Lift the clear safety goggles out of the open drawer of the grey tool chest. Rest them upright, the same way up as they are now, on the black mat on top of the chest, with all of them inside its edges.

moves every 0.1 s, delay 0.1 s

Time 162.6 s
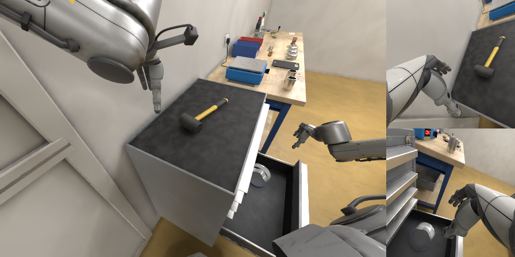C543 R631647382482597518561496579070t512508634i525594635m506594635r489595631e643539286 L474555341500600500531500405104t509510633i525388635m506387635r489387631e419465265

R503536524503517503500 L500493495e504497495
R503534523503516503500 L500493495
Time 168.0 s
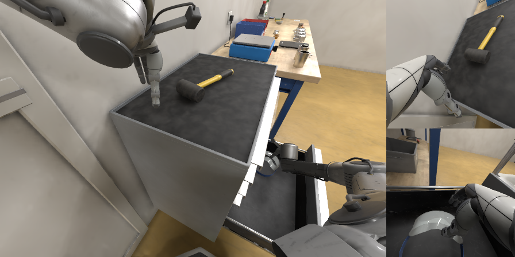C543 R633701401483594529586500550070t512508634i525594635m506594635r489595631e623601302 L475549338500600500531500405104t509510633i525388635m506387635r489387631e419462260

R499518499
R500514499
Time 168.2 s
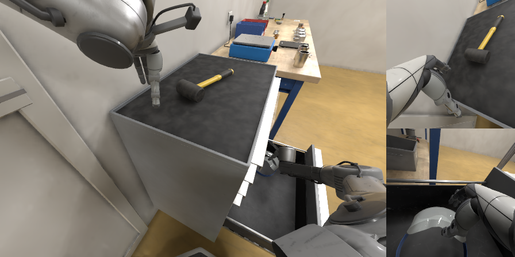C543 R633706401483594529586500550070t512508634i525594635m506594635r489595631e619606302 L475549338500600500531500405104t509510633i525388635m506387635r489387631e419462260

R500508499
R499503499
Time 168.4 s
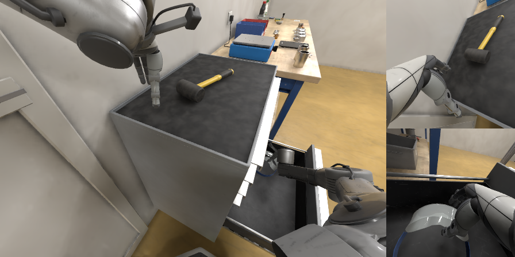C543 R633710401483594529586500550070t512508634i525594635m506594635r489595631e616609302 L475549338500600500531500405104t509510633i525388635m506387635r489387631e420462260

R500499499500500500500
hold
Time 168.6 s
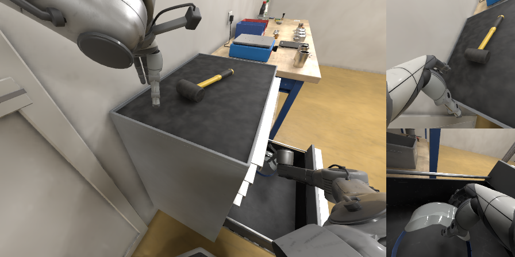C543 R633711401483594529587500550070t512508634i525594635m506594635r489595631e615610302 L475549338500600500531500405104t509510633i525388635m506387635r489387631e420462260

hold
Ri500499500m500499500r500499500
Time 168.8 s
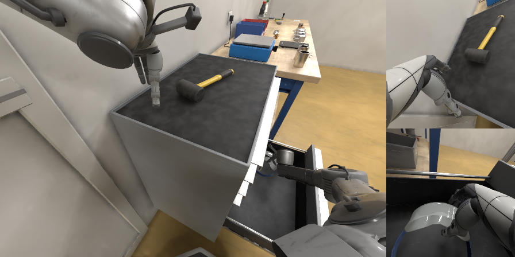C543 R633711401483594529586500550070t512508634i525594635m506594635r489595631e615610303 L475549338500600500531500405104t509510633i525388635m506387635r489387631e420462260

Rt501504500i500495500m500496500r500496500
Rt501505500m500495500r500495500
Ri500495500m500495500r500495500
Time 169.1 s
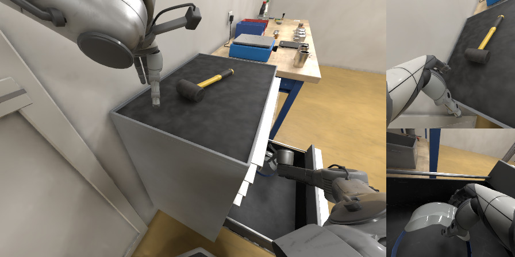C543 R633711401483594529586500550066t512510634i525591635m506592635r489593631e614610303 L475549338500600500531500405104t509510633i525388635m506387635r489387631e420462260

Rt501504500i500495500m500495500r500495500
Rt501504500i500495500m500495500r500495500
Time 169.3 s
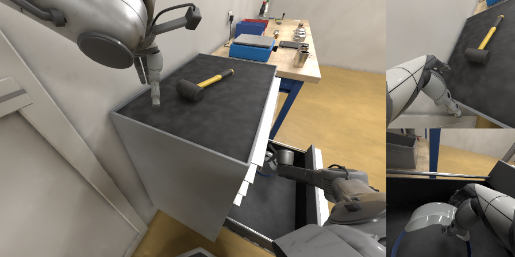C543 R633711401483594529586500550060t512512634i525589635m506589635r489590631e614610303 L475549338500600500531500405104t509510633i525388635m506387635r489387631e420462260

Rt501504500i500495500m500495500r500495500
Rt501504500i500495500m500495500r500495500
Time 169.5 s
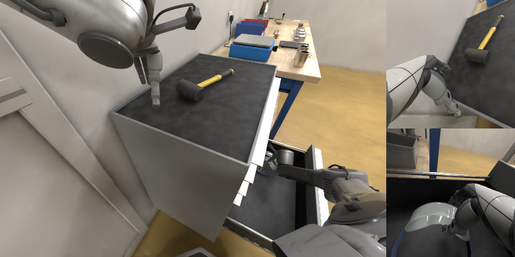C543 R633711401483594529586500550054t513515634i525585635m506586635r489586631e615610303 L475549338500600500531500405104t509510633i525388635m506387635r489387631e420462260

Rt501504500i500495500m500495500r500495500
Rt501504500i500495500m500495500r500495500
